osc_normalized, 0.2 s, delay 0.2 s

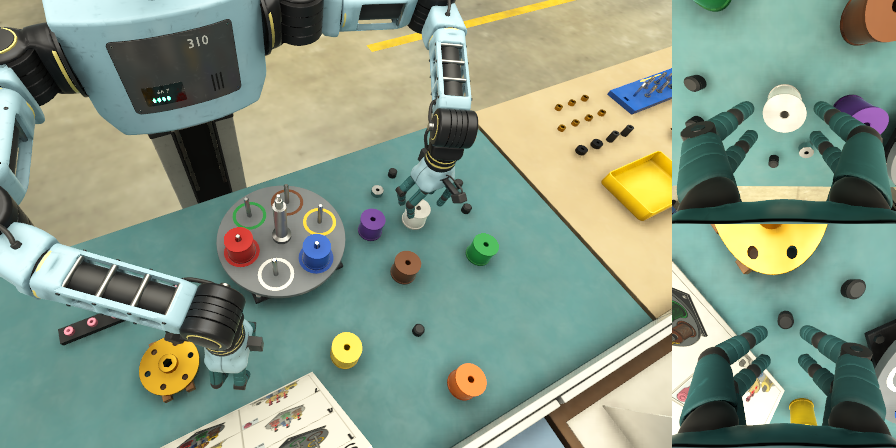R 544 -85 58, 0 0 -100, -87 50 0, 33, tips 19 -25 131, 19 24 131, -19 24 131, -19 -24 131. L 398 392 76, 0 0 -100, 0 -100 0, 61, tips 19 39 131, 19 -39 131, -19 -39 131, -19 39 131. Base. Camera 751 -51 783, -45 29 -84, 44 89 7

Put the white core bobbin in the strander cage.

[0.000, 0.000, 0.000, 0.000, 0.000, 0.000, 0.41, 0.000, 0.000, 0.000, 0.000, 0.000, 0.000, 0.000, 0.000, 0.000, 0.000, 0.000, 0.000, 0.001, 0.000, -0.036, 0.000, 0.000, 0.000, 0.15, 0.000, -0.056, 0.000, 0.000, 0.058, 0.006, 0.000, 0.056, 0.000, 0.000, -0.061, 0.006, 0.000, 0.000, 0.000]
